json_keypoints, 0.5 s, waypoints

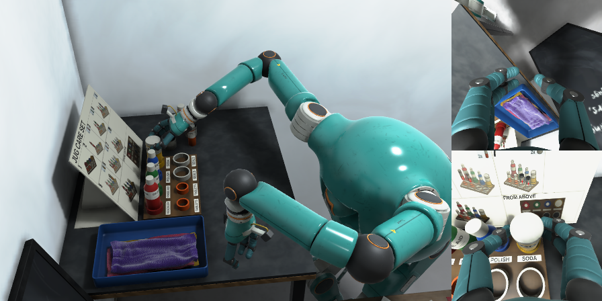R 516 -538 110, 73 -30 -62, -39 -92 0, 44, tips 0 -31 145, 12 29 147, -12 31 147. L 523 77 164, 1 0 -100, 88 48 0, 24, tips 0 21 145, 12 -20 146, -12 -21 146. Base. Camera 900 772 1110, -35 -71 -61, -89 46 -3
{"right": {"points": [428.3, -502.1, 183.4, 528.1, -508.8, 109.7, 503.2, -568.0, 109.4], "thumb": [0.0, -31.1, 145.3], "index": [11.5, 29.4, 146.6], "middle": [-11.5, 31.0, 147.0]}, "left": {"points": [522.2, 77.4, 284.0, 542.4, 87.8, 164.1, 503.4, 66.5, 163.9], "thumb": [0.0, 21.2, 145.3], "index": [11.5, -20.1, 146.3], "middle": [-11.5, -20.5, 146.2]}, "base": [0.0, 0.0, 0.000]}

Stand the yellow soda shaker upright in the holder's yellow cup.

{"right": {"points": [428.6, -502.1, 180.6, 525.0, -515.7, 106.2, 505.7, -561.5, 106.2], "thumb": [0.0, -17.7, 142.4], "index": [11.5, 20.6, 144.8], "middle": [-11.5, 19.1, 144.7]}, "left": {"points": [522.0, 77.6, 284.0, 542.4, 87.9, 164.1, 503.2, 66.6, 163.9], "thumb": [0.0, 21.8, 145.6], "index": [11.5, -20.2, 146.3], "middle": [-11.5, -21.4, 146.9]}, "base": [-0.1, 0.0, 0.000]}
